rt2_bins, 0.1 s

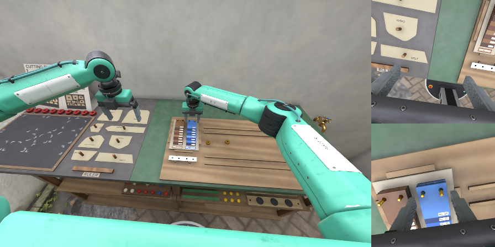R 700 10 884, 0 -1 -100, 0 -100 1, 60. L 509 286 1073, 0 0 -100, 0 -100 0, 110. Base. Camera 137 8 1449, 69 5 -72, 7 -100 0

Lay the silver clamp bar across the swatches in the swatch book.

0 124 129 134 128 128 130 115 128 128 128 128 128 128 0 128 128 128
